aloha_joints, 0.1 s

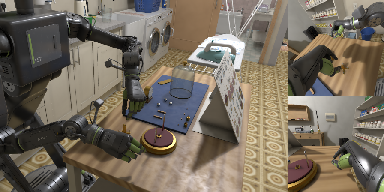R joints 13 13 -15 105 4 -38 51, 589 -129 76, 58 50 -64, 82 -36 46, 0, tips 15 37 124, 16 57 126, 6 44 75, -10 40 66, -21 39 59. L joints 65 38 -73 110 64 -56 35, 458 17 91, -13 -23 -96, -78 63 -5, 14, tips 15 -27 124, 15 -67 125, 6 -44 74, -10 -40 66, -21 -39 59. Torso joints 436. Base. Camera 814 -677 596, -34 81 -47, 91 41 6
[1.132, 0.665, -1.266, 1.914, 1.109, -0.981, 0.615, 0.14, 0.015, -0.027, 0.124, 0.015, -0.067, 0.125, 0.006, -0.044, 0.074, -0.010, -0.040, 0.066, -0.021, -0.039, 0.059, 0.222, 0.227, -0.258, 1.837, 0.076, -0.668, 0.893, 0.00, 0.015, 0.037, 0.124, 0.016, 0.057, 0.126, 0.006, 0.044, 0.075, -0.010, 0.040, 0.066, -0.021, 0.039, 0.059, 0.436, 0.000, 0.000, 0.000]

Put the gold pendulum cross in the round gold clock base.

[1.103, 0.662, -1.306, 1.907, 1.062, -0.934, 0.624, 0.14, 0.015, -0.027, 0.124, 0.015, -0.067, 0.125, 0.006, -0.044, 0.073, -0.010, -0.040, 0.066, -0.021, -0.039, 0.059, 0.221, 0.227, -0.258, 1.837, 0.076, -0.666, 0.893, 0.00, 0.015, 0.037, 0.124, 0.016, 0.057, 0.126, 0.006, 0.044, 0.075, -0.010, 0.041, 0.066, -0.021, 0.039, 0.059, 0.437, 0.000, 0.000, 0.000]
